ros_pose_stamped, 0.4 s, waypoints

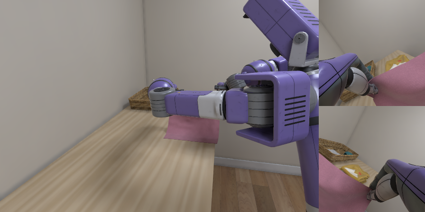R 599 -76 1007, 44 -9 -89, 82 -37 44, 0, tips 13 40 125, 18 53 126, 3 49 126, -13 47 121. L 743 121 994, 39 -30 -87, -73 47 -49, 0, tips 15 -39 126, 19 -53 126, 4 -50 127, -13 -47 122. Base. Camera -322 634 1333, 89 -35 -30, -37 -93 -3
right_pose: {position: {x: 0.5990, y: -0.0760, z: 1.0066}, orientation: {x: 0.811, y: 0.538, z: 0.162, w: 0.165}}
right_gripper: {position: 0.0000}
right_thumb: {thumb_x: 0.0128, thumb_y: 0.0399, thumb_z: 0.1253}
right_index: {index_x: 0.0179, index_y: 0.0526, index_z: 0.1261}
right_middle: {middle_x: 0.0033, middle_y: 0.0492, middle_z: 0.1257}
right_ring: {ring_x: -0.0126, ring_y: 0.0471, ring_z: 0.1214}
left_pose: {position: {x: 0.7432, y: 0.1205, z: 0.9935}, orientation: {x: -0.458, y: 0.851, z: -0.234, w: 0.103}}
left_gripper: {position: 0.0000}
left_thumb: {thumb_x: 0.0150, thumb_y: -0.0387, thumb_z: 0.1259}
left_index: {index_x: 0.0189, index_y: -0.0531, index_z: 0.1261}
left_middle: {middle_x: 0.0040, middle_y: -0.0501, middle_z: 0.1271}
left_ring: {ring_x: -0.0127, ring_y: -0.0466, ring_z: 0.1220}
base: {forward: 0.0000, left: 0.0000, turn_left: 0.000}

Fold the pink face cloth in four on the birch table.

right_pose: {position: {x: 0.6262, y: -0.0989, z: 0.9762}, orientation: {x: 0.803, y: 0.529, z: 0.187, w: 0.200}}
right_thumb: {thumb_x: 0.0173, thumb_y: 0.0663, thumb_z: 0.1144}
right_index: {index_x: 0.0195, index_y: 0.0352, index_z: 0.1192}
right_middle: {middle_x: 0.0045, middle_y: 0.0415, middle_z: 0.1215}
right_ring: {ring_x: -0.0126, ring_y: 0.0469, ring_z: 0.1212}
left_pose: {position: {x: 0.7710, y: 0.0972, z: 0.9638}, orientation: {x: -0.450, y: 0.835, z: -0.286, w: 0.133}}
left_thumb: {thumb_x: 0.0179, thumb_y: -0.0664, thumb_z: 0.1150}
left_index: {index_x: 0.0195, index_y: -0.0391, index_z: 0.1205}
left_middle: {middle_x: 0.0048, middle_y: -0.0402, middle_z: 0.1220}
left_ring: {ring_x: -0.0127, ring_y: -0.0470, ring_z: 0.1220}
base: {forward: 0.0000, left: 0.0001, turn_left: 0.000}
